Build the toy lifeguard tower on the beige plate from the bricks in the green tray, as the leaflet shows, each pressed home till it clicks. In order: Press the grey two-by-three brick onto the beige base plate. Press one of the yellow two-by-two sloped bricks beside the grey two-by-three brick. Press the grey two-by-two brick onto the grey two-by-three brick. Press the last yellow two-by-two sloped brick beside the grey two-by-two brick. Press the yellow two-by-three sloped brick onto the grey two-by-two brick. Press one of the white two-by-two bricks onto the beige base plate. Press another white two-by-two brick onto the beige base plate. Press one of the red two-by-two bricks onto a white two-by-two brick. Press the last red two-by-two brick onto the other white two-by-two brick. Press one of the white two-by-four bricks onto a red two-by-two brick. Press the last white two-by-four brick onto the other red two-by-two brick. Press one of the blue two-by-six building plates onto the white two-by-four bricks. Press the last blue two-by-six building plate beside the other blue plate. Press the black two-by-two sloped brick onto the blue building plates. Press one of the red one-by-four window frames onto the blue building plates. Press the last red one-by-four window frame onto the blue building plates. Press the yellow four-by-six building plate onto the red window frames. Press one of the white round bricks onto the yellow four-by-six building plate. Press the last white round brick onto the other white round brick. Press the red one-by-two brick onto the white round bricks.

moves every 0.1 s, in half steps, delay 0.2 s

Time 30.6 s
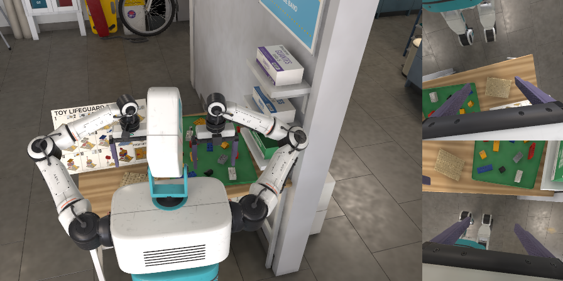C539 R509733508500600500599500515128e576700505 L435744520500600500401500484128e373696481

hold
L496504499
L490510497500498500500
L468518493500494500500
L439528488500490500500
L415538480500486500500
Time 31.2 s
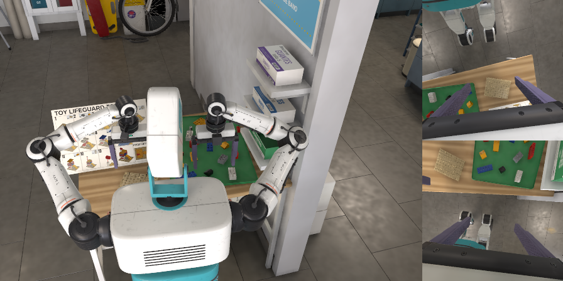C539 R510733508500600500599500515128e576700505 L431746520500600500402500482128e370697480

L397544474500482500500
L389546468500480500500
L390550461499480502500e434532411
L392550455499480502500e443530406
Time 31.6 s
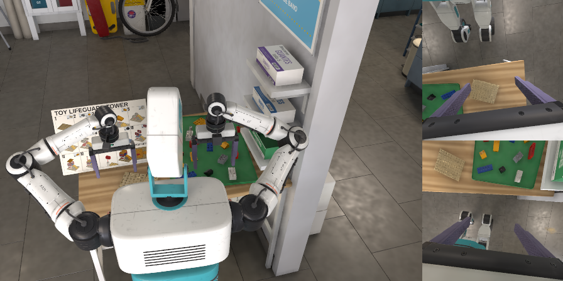C539 R509733508500600500599500515128e577700505 L410755514500600501405501470128e355705465

L394548452500480500500e450534399
L397544444499480502500e460530396
L401538439499480502500
L407528431499480502500
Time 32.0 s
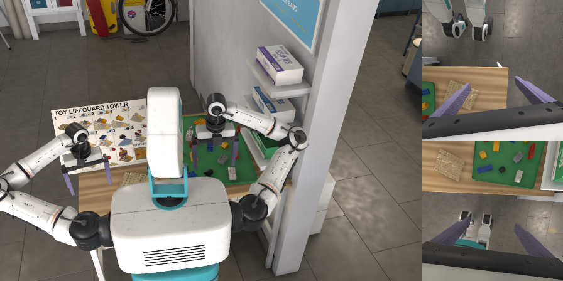C539 R509733508500600500599500515128e577700505 L386766503500600500410500455128e343712443

L412520423499480502500
L420510416499480502500
L428504409498480499500
L437500404500480500500
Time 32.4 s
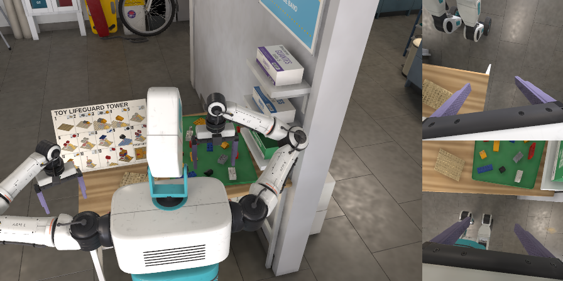C539 R509733508500600500599500515128e576700505 L367771487500600501418500442128e340718417

L446498398499480502500
L458500392497482500500
L469502387497482500500e551510386
L478500385499480502500e568480381
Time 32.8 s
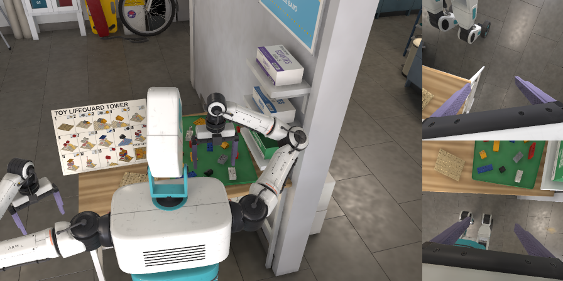C539 R509733508500600500599500515128e576700505 L355771464501600501428501431128e347723391

L487498383497480500500e585456384
L493498388497480500500e590468398
L501500394500482500500
L504500416500486500500
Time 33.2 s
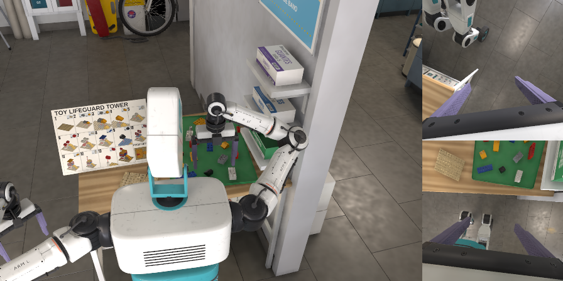C539 R510733508500600500599500515128e576700505 L351771439500600500439500421128e365717366

L505500442497490500500
L503500470497494500500
L501500488
hold
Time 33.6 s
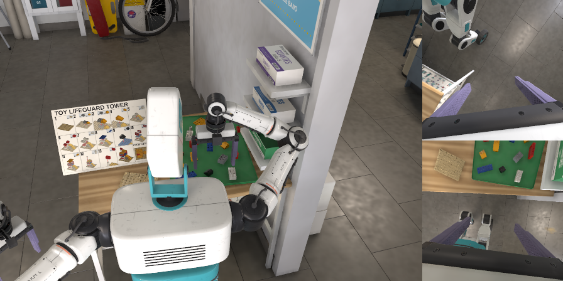C539 R510733508500600500599500515128e576700505 L352771425499600500446500416128e378718356

hold
hold
B500500498
B500500493
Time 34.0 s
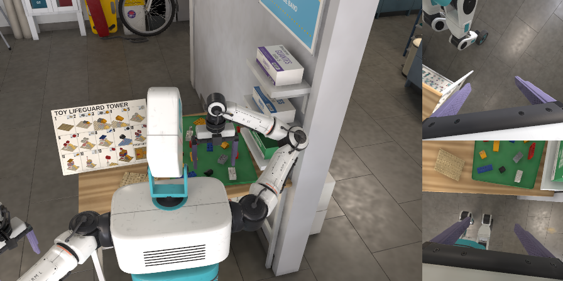C539 R509733508500600500599500515128e576700505 L352771425500600500446500416128e378718356

B500500486
B500500480
B500500473
B500500466
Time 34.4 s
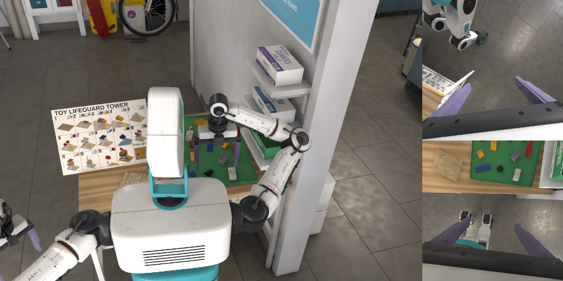C539 R513733507500600500599500512128e580700501 L352771430500600500443500418128e376718360

L500500503 B500500460
B500500454
R501500498 B500500449
B500500443
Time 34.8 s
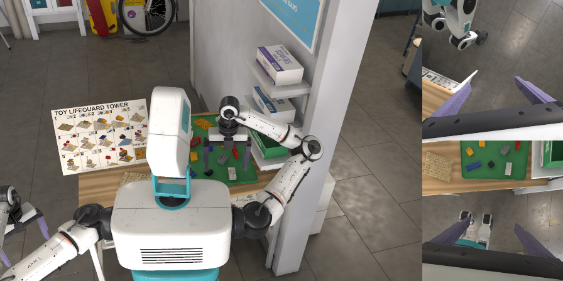C539 R523733502500600500600500500128e589700489 L355771445500600500433500426128e369718373

B500500438
R502500501 B500500434
B500500431
B500500427
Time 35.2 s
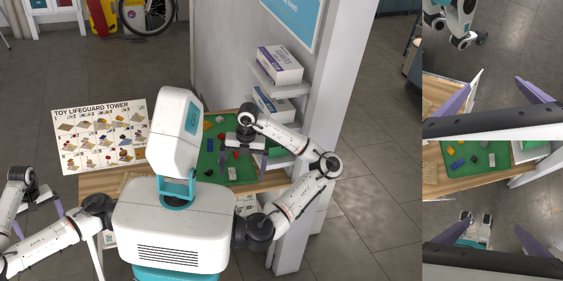C539 R538733492500600500598500481128e600700467 L362771468500600500420500440128e362718394

B500500424
B500500421
L502500501 B500500419
B500500418
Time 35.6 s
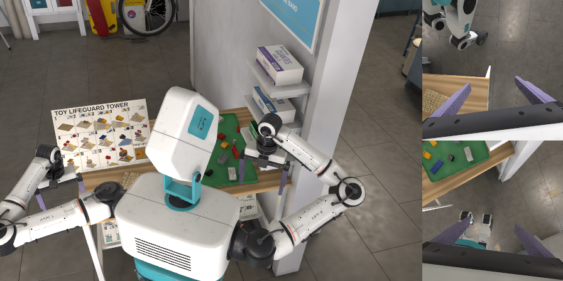C539 R553733477500600500591500459128e608700437 L376771494500600500409500460128e360718422

L500500500 B500500418
B500500417
B500500417
B500500418
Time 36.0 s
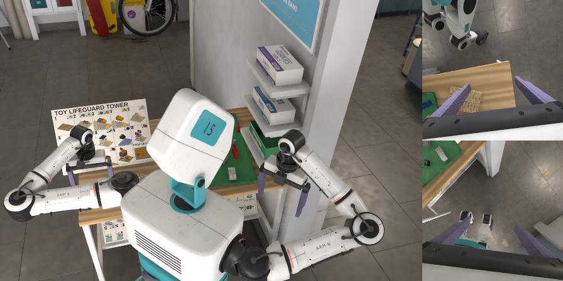C539 R565733456500600500578500437128e608700404 L398771518500600500401500484128e364718453

B500500420
B500500423
B500500425
B500500428
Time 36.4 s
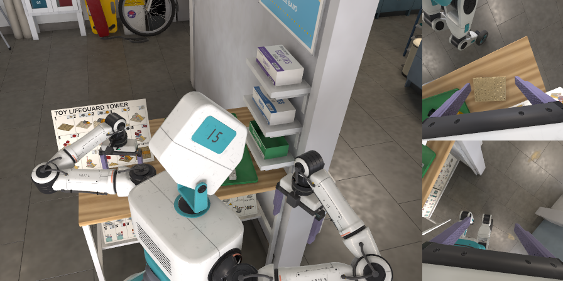C539 R572733434500600500560500420128e600700373 L425771535500600500400500509128e376718480

B500500431
B500500436
B500500440
B500500445
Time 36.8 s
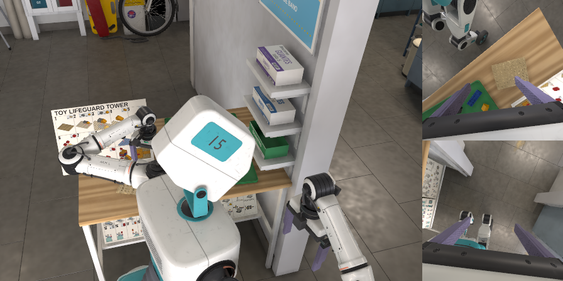C539 R573733414500600500541500409128e588700349 L451771544500600500405500530128e391718501

B500500450
B500500456
L497500500 B500500463
B500500469
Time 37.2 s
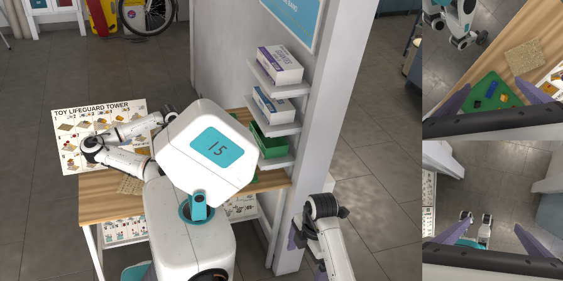C539 R571733399500600500527500404128e575700332 L471771547500600500410500544128e405718513

R499500502 B500500475
B500500481
B500500488
R502500501
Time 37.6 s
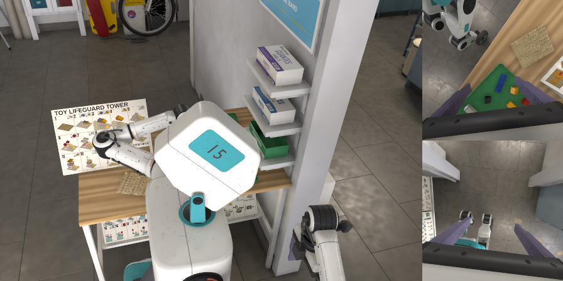C539 R569733392500600500519500402128e568700325 L480771547500600500414500551128e412718519

B507500499
R500500500 B521500500
B536500499
B548500499
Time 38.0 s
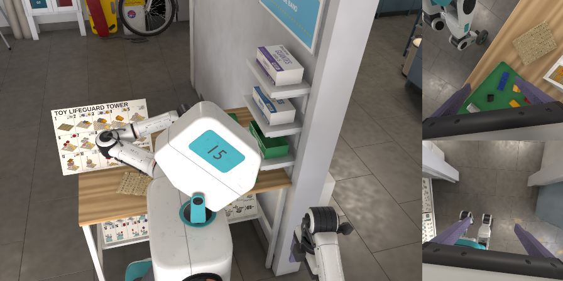C539 R571733392501600500518500402128e571700325 L485771548500600500415500552128e417718520

L500500500 B554500498
B555500498
B551500499
B543500499
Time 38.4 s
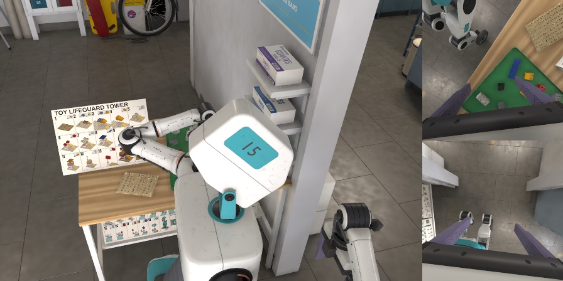C539 R594733396500600500517500402128e593700329 L508771552500600500415500553128e440718524

B530500499
B514500499
B504500503
B504500511
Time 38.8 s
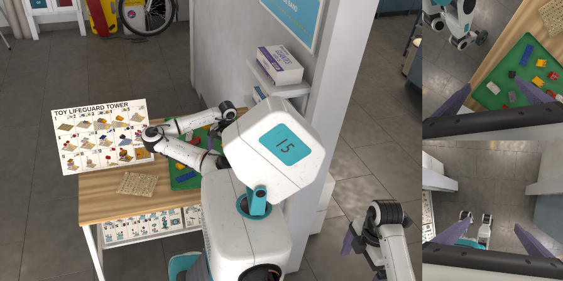C539 R609733398500600500517500401128e607700331 L523771554499600500415499553128e454718527

B510500522
R503502502 B518500532
B524501541
L500500500 B528501549
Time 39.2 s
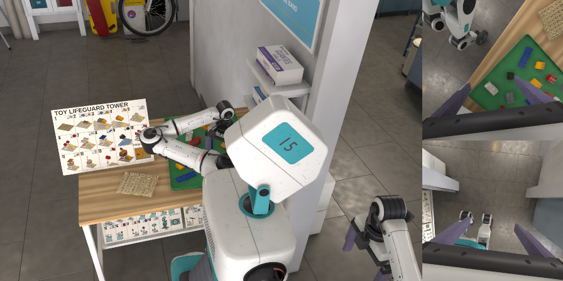C539 R614733404500600500523500403128e616700337 L518771555500600500412500547128e452718523

B532502557
R502500501 B535502564
L499502502 B538502569
B540503573
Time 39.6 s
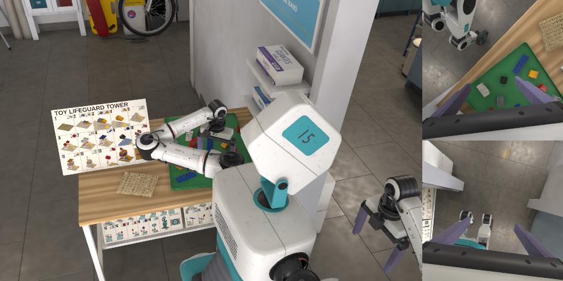C539 R629733425500600500539500408128e643700359 L510771556500600500405500532128e449718514

L500500500500498500500 B542503577
R499500502 L500500500 B543503579
B543503578
B543503577
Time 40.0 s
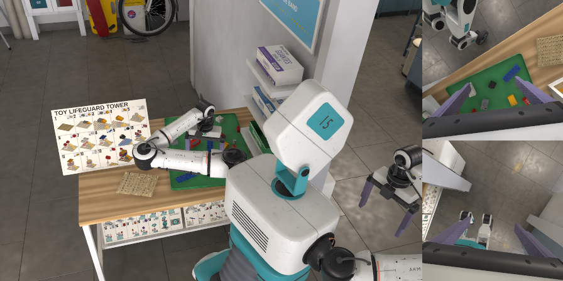C539 R645733456500600500560500420128e674700395 L497771556500600501400500508128e449718500

B541503575
B539503571
B536502566
B533502560
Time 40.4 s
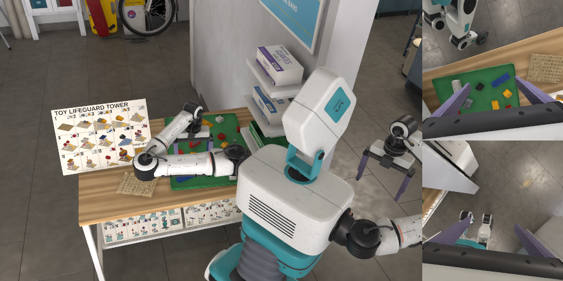C539 R652733489500600500577500436128e694700437 L486771553500600501401500485128e451718487

L500500500 B529502553
B524501545
B519500536
B514500526
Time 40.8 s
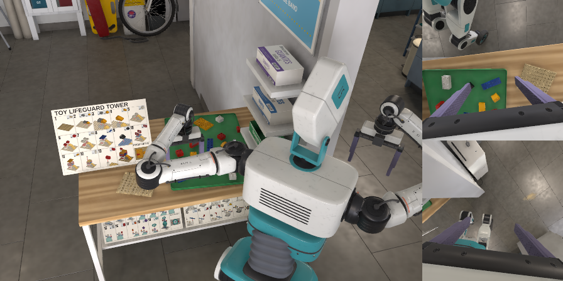C539 R652733514500600500586500449128e702700470 L478771549500600500405500469128e455718478

R501500498 L500500500 B509500516
R500500497 L502500501 B504500507
L502500501
R501498498 L500500500500502500500
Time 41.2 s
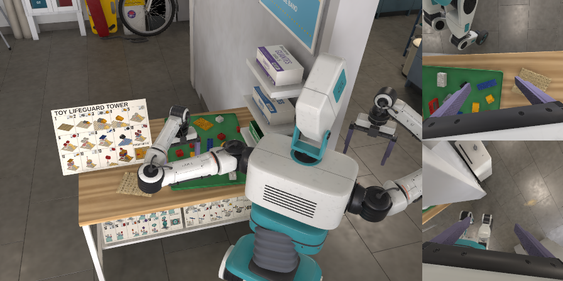C539 R652733522500600500589500454128e704700480 L476771547500600500407500463128e456718476

hold
hold
hold
L503488502500502500460
L510480510500504500460
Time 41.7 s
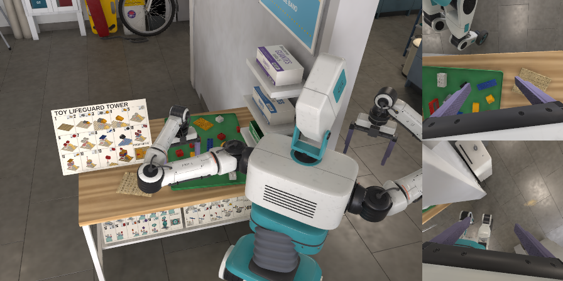C539 R652733522500600500589500454128e704700480 L476771547500600500407500464128e456718476

L529482529500514500460
L549490548500526500460
L570504567500536500460
L584518582500542500465e478496635
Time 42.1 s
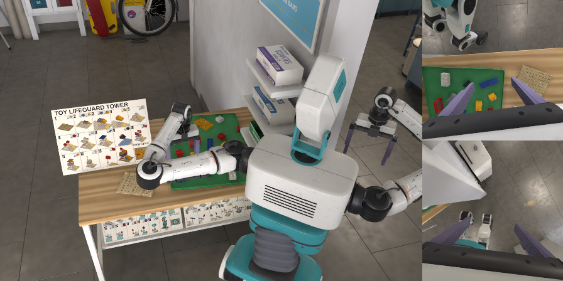C539 R652733522500600500589500454128e704700480 L480767552500600500404500472086e453716486

L590538586500544500500e489502646
L592554588501544498500e506502644
L592562588501546498500e520506641
L588562587501546498500e534518636
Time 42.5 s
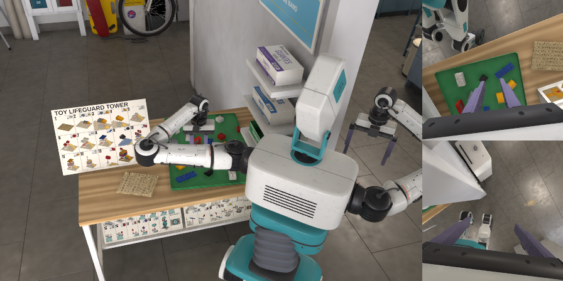C539 R652733522500600500589500454128e704700480 L499773569499600500400499503043e451715517

L581554579501540498500
L569542568503534500500
L544524545503524500500
L522508524503512500500
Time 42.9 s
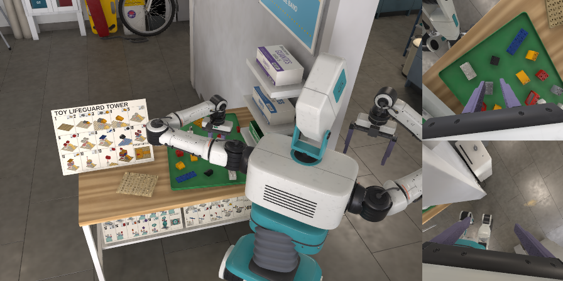C539 R652733522500600500589500454128e704700480 L517786587500600499406500535043e459719544

L507500510
hold
L497500500501500498500
hold
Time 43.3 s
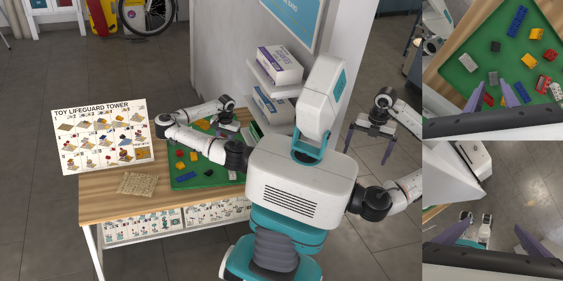C539 R652733522500600500589500454128e704700480 L522788592499600500410500543043e462720548

hold
hold
hold
L499508504500504500500
L500518507500508500500
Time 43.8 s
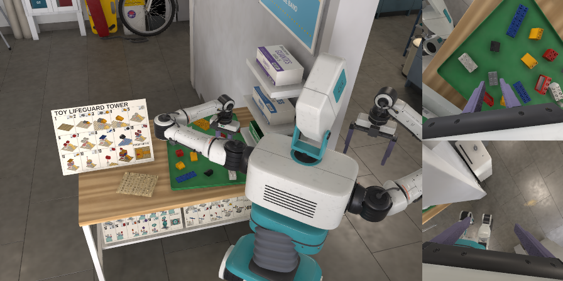C539 R652733522500600500589500454128e704700480 L522788592500600500410500543043e461720547

L499528504
L500534500500502500500
L500536500
L500534500
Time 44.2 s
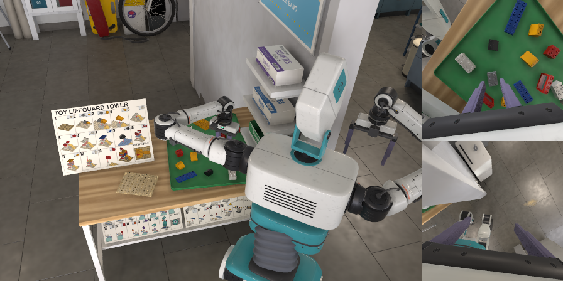C539 R652733522500600500589500454128e704700480 L522793593500600500411500546043e462720548

L500532500
L500530500
L500524500
L500516500
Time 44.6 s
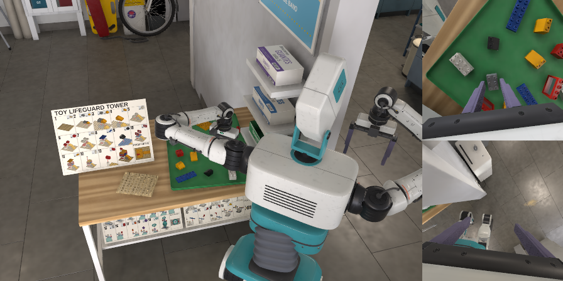C539 R652733522500600500589500454128e704700480 L522800593500600500411500546043e462721549

hold
hold
hold
L500500500500500500460
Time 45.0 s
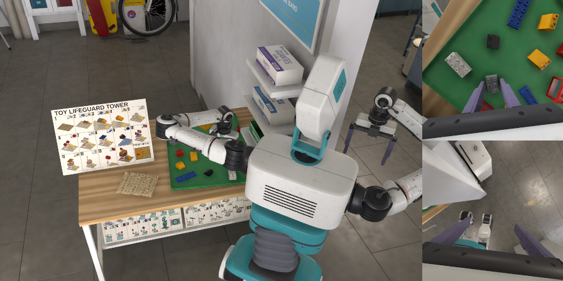C539 R652733522500600500589500454128e704700480 L522803593500600500411500546043e462721549

L500500500500500500460
L500500500500500500460
L500500500500500500468
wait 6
L497488498500498500500
L491476496500494500500
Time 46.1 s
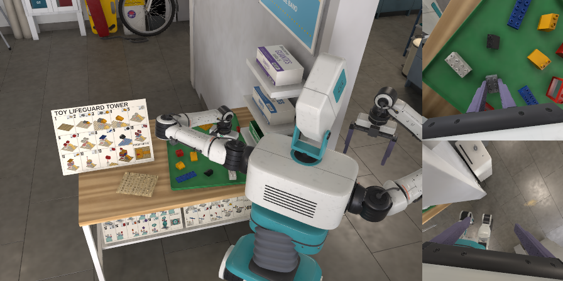C539 R652733522500600500589500454128e704700480 L522803593500600500411500546030e462721549

L471462486500482500500
L445454474500466500500
L418466462500452500500
L402486455497442500500
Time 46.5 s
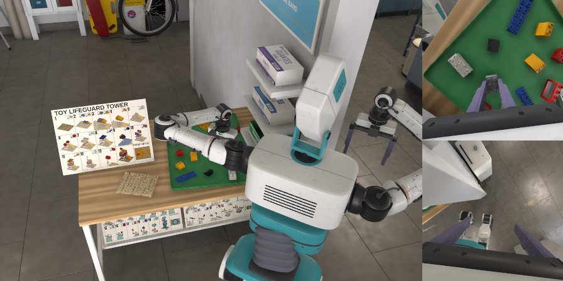C539 R652733522500600500589500454128e704700480 L517797591500600500407500537030e458718541

L393498453497436500500e470476396
L391500452500434500500e477480389
L391500449500434500500e488480395
L391500449499434502500e495480399
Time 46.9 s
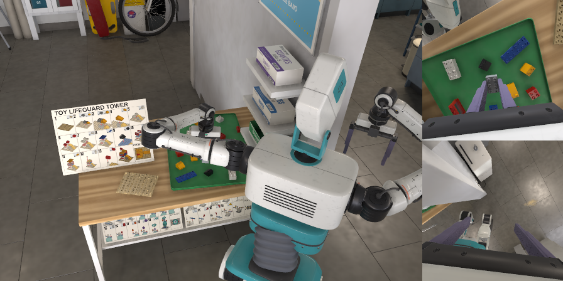C539 R652733522500600500589500454128e704700480 L495794581500600500400500492030e451713518

L391500449499434502500
L391500452499434502500
L391500452499436502500
L391500452500436500500e512494439
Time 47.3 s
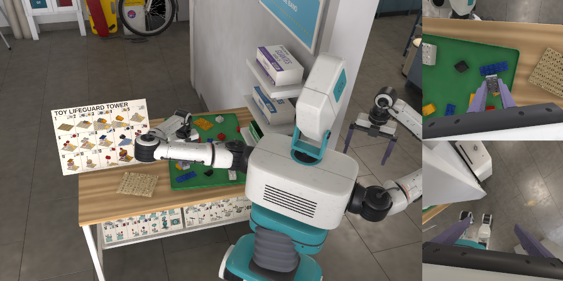C539 R652733522500600500589500454128e704700480 L471793570500600500417500444030e451709497

L391506449500434500500e512502447
L392512451499436502500e510504460
L402522458499442502500
L419530465499452502500
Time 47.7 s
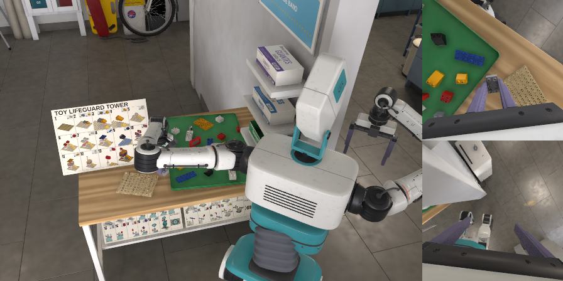C539 R652733522500600500589500454128e704700480 L447794559501600500454501411030e454708486

L446522475500468503500
L472508487500484503500
L491502496
hold
